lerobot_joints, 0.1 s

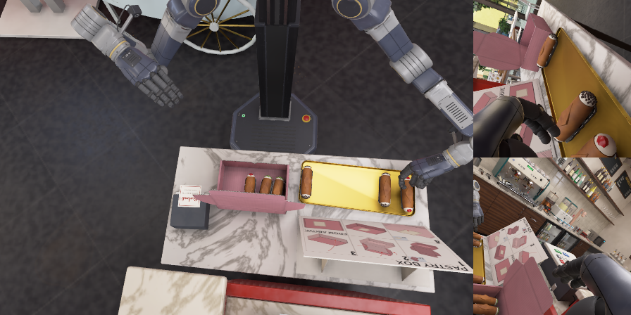R joints 59 51 -9 112 100 -115 -21, 360 -269 431, 24 35 -91, 52 74 42, 96, tips 15 -12 123, 21 106 124, 4 106 125, -13 107 122, -28 104 102. L joints 69 49 -44 41 82 -92 -142, 470 479 79, 50 -8 -86, -1 100 -9, 43, tips 15 -18 125, 24 -76 125, 6 -75 125, -10 -40 66, -21 -39 59. Torso joints 707. Base. Camera 796 39 1195, -32 -12 -94, -10 99 -10
{"right_j1.pos": 59.2, "right_j2.pos": 50.6, "right_j3.pos": -9.4, "right_j4.pos": 112.3, "right_j5.pos": 100.0, "right_j6.pos": -115.3, "right_j7.pos": -20.9, "right_grip.pos": 100, "right_thumb_x.pos": 15.0, "right_thumb_y.pos": -12.1, "right_thumb_z.pos": 123.0, "right_index_x.pos": 21.1, "right_index_y.pos": 105.7, "right_index_z.pos": 124.2, "right_middle_x.pos": 4.0, "right_middle_y.pos": 106.4, "right_middle_z.pos": 125.3, "right_ring_x.pos": -12.5, "right_ring_y.pos": 106.7, "right_ring_z.pos": 121.6, "right_little_x.pos": -28.1, "right_little_y.pos": 104.4, "right_little_z.pos": 102.2, "left_j1.pos": 69.0, "left_j2.pos": 48.7, "left_j3.pos": -43.7, "left_j4.pos": 41.4, "left_j5.pos": 81.6, "left_j6.pos": -92.5, "left_j7.pos": -142.4, "left_grip.pos": 45, "left_thumb_x.pos": 15.0, "left_thumb_y.pos": -17.8, "left_thumb_z.pos": 124.8, "left_index_x.pos": 23.6, "left_index_y.pos": -75.6, "left_index_z.pos": 125.2, "left_middle_x.pos": 6.5, "left_middle_y.pos": -75.5, "left_middle_z.pos": 125.5, "left_ring_x.pos": -9.9, "left_ring_y.pos": -39.9, "left_ring_z.pos": 65.7, "left_little_x.pos": -21.1, "left_little_y.pos": -38.9, "left_little_z.pos": 59.3, "t1.pos": 707.3, "forward.pos": 0.0, "left.pos": 0.0, "turn_left.pos": 0.0}

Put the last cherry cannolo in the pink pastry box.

{"right_j1.pos": 59.3, "right_j2.pos": 50.6, "right_j3.pos": -9.4, "right_j4.pos": 112.4, "right_j5.pos": 100.0, "right_j6.pos": -115.3, "right_j7.pos": -20.8, "right_grip.pos": 100, "right_thumb_x.pos": 14.9, "right_thumb_y.pos": -12.0, "right_thumb_z.pos": 123.1, "right_index_x.pos": 21.1, "right_index_y.pos": 105.6, "right_index_z.pos": 124.3, "right_middle_x.pos": 3.9, "right_middle_y.pos": 106.3, "right_middle_z.pos": 125.3, "right_ring_x.pos": -12.6, "right_ring_y.pos": 106.7, "right_ring_z.pos": 121.6, "right_little_x.pos": -28.2, "right_little_y.pos": 104.3, "right_little_z.pos": 102.2, "left_j1.pos": 68.5, "left_j2.pos": 48.8, "left_j3.pos": -43.6, "left_j4.pos": 40.1, "left_j5.pos": 81.3, "left_j6.pos": -91.7, "left_j7.pos": -143.2, "left_grip.pos": 45, "left_thumb_x.pos": 14.9, "left_thumb_y.pos": -17.9, "left_thumb_z.pos": 124.8, "left_index_x.pos": 23.5, "left_index_y.pos": -75.7, "left_index_z.pos": 125.2, "left_middle_x.pos": 6.4, "left_middle_y.pos": -75.5, "left_middle_z.pos": 125.4, "left_ring_x.pos": -9.9, "left_ring_y.pos": -39.8, "left_ring_z.pos": 65.7, "left_little_x.pos": -21.5, "left_little_y.pos": -39.7, "left_little_z.pos": 58.4, "t1.pos": 707.4, "forward.pos": 0.0, "left.pos": 0.0, "turn_left.pos": 0.0}
